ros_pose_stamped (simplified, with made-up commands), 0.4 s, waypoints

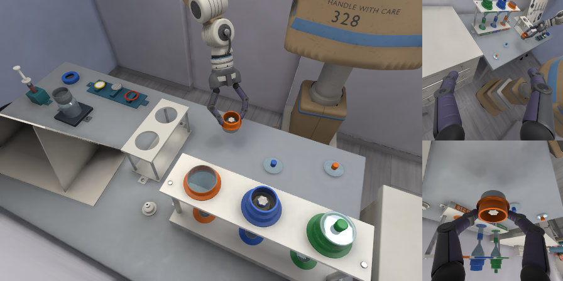R 364 -322 129, 41 28 -87, -57 82 0, 47, tips 0 -32 146, 0 32 146. L 273 338 359, 40 -68 -61, -63 -69 36, 126, tips 0 75 146, 0 -74 147. Base. Camera 859 -237 688, -57 -17 -80, -27 96 -2
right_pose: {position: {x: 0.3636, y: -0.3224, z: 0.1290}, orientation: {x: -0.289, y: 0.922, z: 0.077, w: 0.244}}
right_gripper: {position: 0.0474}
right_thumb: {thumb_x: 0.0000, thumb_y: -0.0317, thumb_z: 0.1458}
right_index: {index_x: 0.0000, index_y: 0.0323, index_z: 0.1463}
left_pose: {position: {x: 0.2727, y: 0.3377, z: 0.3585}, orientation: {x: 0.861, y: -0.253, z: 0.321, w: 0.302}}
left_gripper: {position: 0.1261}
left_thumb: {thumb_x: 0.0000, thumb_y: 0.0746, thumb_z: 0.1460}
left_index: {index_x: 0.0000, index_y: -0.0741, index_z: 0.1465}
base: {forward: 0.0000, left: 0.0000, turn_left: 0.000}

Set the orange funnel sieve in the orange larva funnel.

right_pose: {position: {x: 0.4856, y: -0.3274, z: 0.2403}, orientation: {x: -0.196, y: 0.947, z: 0.052, w: 0.250}}
right_gripper: {position: 0.0330}
right_thumb: {thumb_x: 0.0000, thumb_y: -0.0208, thumb_z: 0.1433}
right_index: {index_x: 0.0000, index_y: 0.0156, index_z: 0.1426}
left_pose: {position: {x: 0.2727, y: 0.3381, z: 0.3585}, orientation: {x: 0.861, y: -0.252, z: 0.321, w: 0.303}}
base: {forward: -0.0001, left: -0.0002, turn_left: 0.000}
